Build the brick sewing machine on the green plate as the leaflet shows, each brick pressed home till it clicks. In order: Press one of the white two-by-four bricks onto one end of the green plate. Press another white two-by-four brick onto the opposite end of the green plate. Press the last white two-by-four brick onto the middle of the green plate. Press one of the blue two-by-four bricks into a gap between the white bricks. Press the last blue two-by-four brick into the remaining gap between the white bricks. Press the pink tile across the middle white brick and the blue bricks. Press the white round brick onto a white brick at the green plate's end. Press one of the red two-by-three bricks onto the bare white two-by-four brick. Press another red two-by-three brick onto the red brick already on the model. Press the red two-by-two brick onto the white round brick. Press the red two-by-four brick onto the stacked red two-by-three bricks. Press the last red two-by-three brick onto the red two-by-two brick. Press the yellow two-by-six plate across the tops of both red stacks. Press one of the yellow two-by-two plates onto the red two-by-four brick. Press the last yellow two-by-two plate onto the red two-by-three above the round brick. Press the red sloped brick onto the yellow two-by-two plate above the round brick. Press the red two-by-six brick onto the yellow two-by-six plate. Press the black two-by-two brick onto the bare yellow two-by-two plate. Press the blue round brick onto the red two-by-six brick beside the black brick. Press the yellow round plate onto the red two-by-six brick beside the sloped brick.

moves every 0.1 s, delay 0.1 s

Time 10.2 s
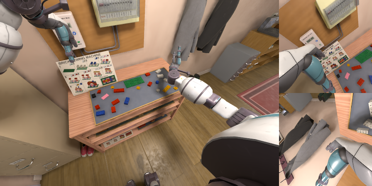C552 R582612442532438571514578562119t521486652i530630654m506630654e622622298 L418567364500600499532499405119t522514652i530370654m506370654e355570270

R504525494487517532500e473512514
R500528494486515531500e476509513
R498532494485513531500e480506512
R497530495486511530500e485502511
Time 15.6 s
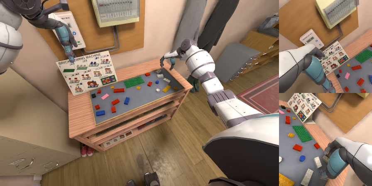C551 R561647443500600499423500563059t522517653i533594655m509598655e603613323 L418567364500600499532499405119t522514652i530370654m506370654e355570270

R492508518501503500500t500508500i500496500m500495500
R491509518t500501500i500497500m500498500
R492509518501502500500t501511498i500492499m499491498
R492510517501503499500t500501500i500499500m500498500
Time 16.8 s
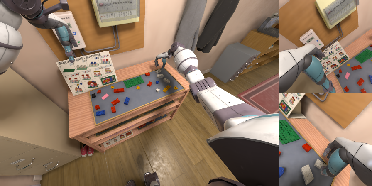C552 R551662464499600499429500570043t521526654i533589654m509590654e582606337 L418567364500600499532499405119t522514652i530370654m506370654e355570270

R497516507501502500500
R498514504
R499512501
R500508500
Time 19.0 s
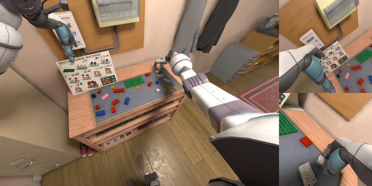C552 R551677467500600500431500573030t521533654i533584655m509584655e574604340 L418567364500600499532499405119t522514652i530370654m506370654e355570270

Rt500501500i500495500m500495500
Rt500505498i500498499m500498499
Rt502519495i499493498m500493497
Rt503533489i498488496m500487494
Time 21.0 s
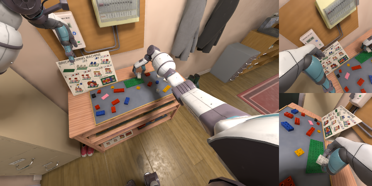C552 R495666435501600500400501495025t522536653i533582654m509582654e560613337 L418567364500600499532499405119t522514652i530370654m506370654e355570270

R456499475499480500500
R456502475499480500500
R457506475499481500500
R467513481500486501500
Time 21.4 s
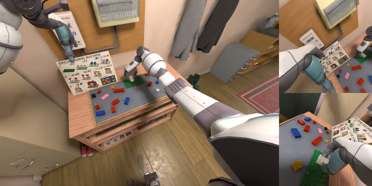C552 R476667424501600500406501467025t522536653i533582654m509582654e548611338 L418567364500600499532499405119t522514652i530370654m506370654e355570270

R480517489500492501500
R492514495499496500500
hold
hold
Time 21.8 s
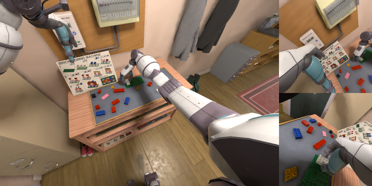C552 R471671421500600499409500459007t521548650i532573652m509577653e543610338 L418567364500600499532499405119t522514652i530370654m506370654e355570270

Rt504523490i499491497m499487495
hold
R502500502498502502500
R504501504496504505500t505523490
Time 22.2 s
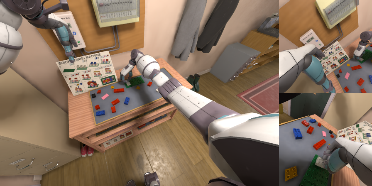C551 R471671421499600498408499460005t520549650i532572652m509578653e543610338 L418567364500600499532499405119t522514652i530370654m506370654e355570270

R504502503497504504500
R502503501
R500503500500500500500
R500504500
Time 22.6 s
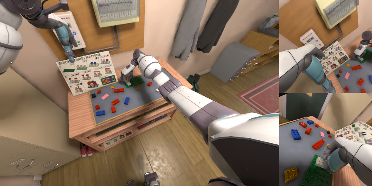C551 R471672422495600496407494463005t519550650i532571652m509578654e543610339 L418567364500600499532499405119t522514652i530370654m506370654e355570270

R500505500
R500506499
R500511499
R501517500
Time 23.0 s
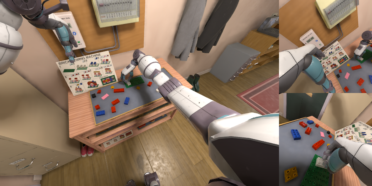C551 R471672422495600496407494463004t518550650i532571651m509578654e542610339 L418567365500600499532499405119t522514652i530370654m506370654e355570270

R501522500
R501526500
R501527500
hold
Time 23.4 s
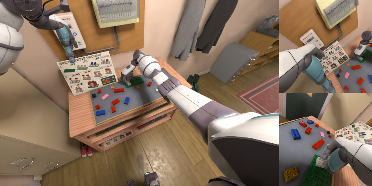C551 R471672424494600496407493463004t518550649i532571651m509578654e541609341 L418567365500600499532499405119t522514652i530370654m506370654e355570272

hold
hold
R500517500t506521491i499493498
R500508500t505513495i500498500m499491496
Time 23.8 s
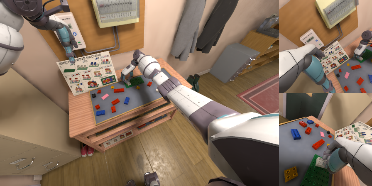C551 R471672423495600496407494463004t518550649i532571651m509578654e542610340 L418567365500600499532499405119t522514652i530370654m506370654e355570271

R500504500t504494501i501509502m500502499
R500502500t503479504i501517503m500510501
R500499499t503475504i501519503m500512501
R500497499501499500500t502473504i501512502m500510502
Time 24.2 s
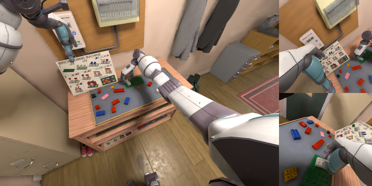C552 R472671422495600496407494463030t521536652i533586654m509586654e543610338 L418566364500600499532499405119t522514652i530370654m506370654e355570270

R500498499501493499500t501484501
R498498500502487497500t500497500i500501500m500501500
R496500500503485497500t500503500i500499500
R496503498503486497500t500505500
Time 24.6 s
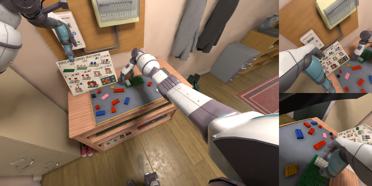C552 R471670422499600499415498447045t522524653i534590655m509590655e539605341 L418566364500600499532499405119t522514652i530370654m506370654e355569270

R498502498501491498500
hold
hold
hold
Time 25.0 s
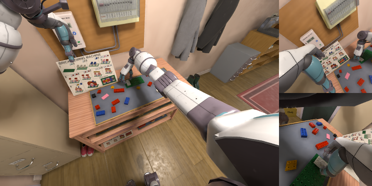C551 R471670422500600499418500443043t522526653i534589655m509590654e536603342 L418566364500600499532499405119t522514652i530370654m506370654e355570270

hold
hold
R499502499
R499503499
hold
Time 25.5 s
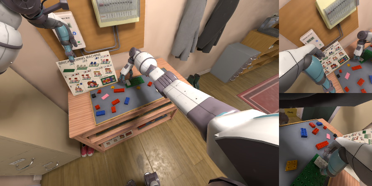C552 R470670422500600499418500443043t522526653i534589655m509590654e536603342 L418567364500600499532499405119t522514652i530370654m506370654e355570270

hold
hold
R501503499500505500500
R502504499500511500500
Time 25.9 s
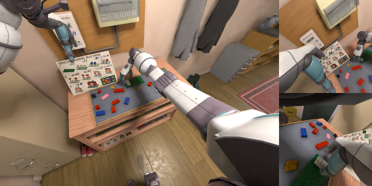C552 R470671422500600499417500445043t522526653i534589655m509590654e537604342 L418567364500600499532499405119t522514652i530370654m506370654e355570270

R502505498500513500500
R502503499500512500500
R501506499500508500500
R500508499t499501500i500498500m500498500
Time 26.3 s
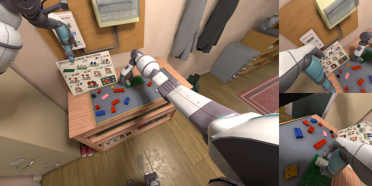C551 R471673421500600499409500459043t522526653i534589655m509590654e542611338 L418567364500600499532499405119t522514652i530370654m506370654e355570270

R500508500t500503500
R500506500t501512498i499493499m500494499
R500504500t500502500i500499500m500498500
hold
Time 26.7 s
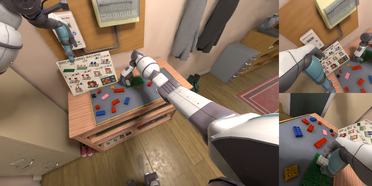C552 R471675421500600499408500460031t522533652i533584654m509586654e542611338 L418567364500600499532499405119t522514652i530370654m506370654e355570270

Rt499495501
Rt499500500i500498500m500499500
Rt500504500i500494500m500495500
Rt500505500
Rt500505500i500494500m500495500
